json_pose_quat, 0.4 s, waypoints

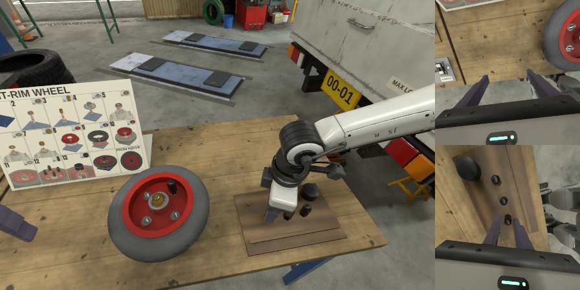R 352 -190 871, 0 0 -100, -90 45 0, 32. L 329 360 1003, 0 0 -100, 1 -100 0, 104. Base. Camera 149 -13 1364, 68 -11 -72, -16 -99 0
{"right": {"position": [0.352, -0.190, 0.871], "rotation": [0.001, 0.526, -0.850, 0.002], "gripper": 0.032}, "left": {"position": [0.329, 0.360, 1.003], "rotation": [0.002, 1.000, 0.005, 0.000], "gripper": 0.104}, "base": [0.000, 0.000, 0.000]}

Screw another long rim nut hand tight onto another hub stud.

{"right": {"position": [0.352, -0.190, 0.881], "rotation": [-0.001, 0.526, -0.850, 0.001], "gripper": 0.008}, "left": {"position": [0.329, 0.361, 1.002], "rotation": [-0.002, 1.000, 0.001, 0.000]}}
